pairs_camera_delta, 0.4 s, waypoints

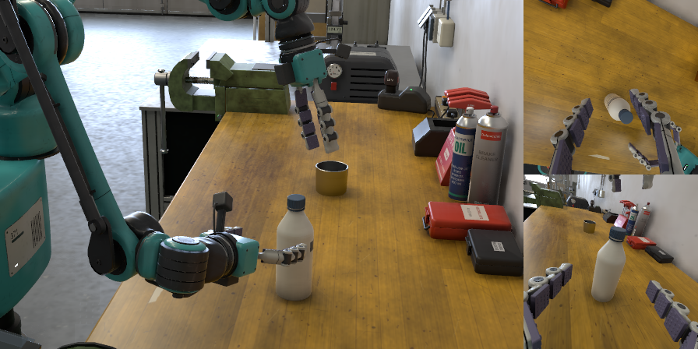R 14 113 1250, 48 -5 87, 86 19 -47, 112. L 106 -61 1336, 25 94 22, 39 11 -91, 62. Camera 693, 1 -93 -36

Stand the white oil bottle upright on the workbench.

R: position x=-1 y=-1 z=-2 rotation rx=+0.6 ry=+0.2 rz=-0.4 | L: position x=+2 y=-2 z=+2 rotation rx=-0.3 ry=+0.1 rz=-0.7
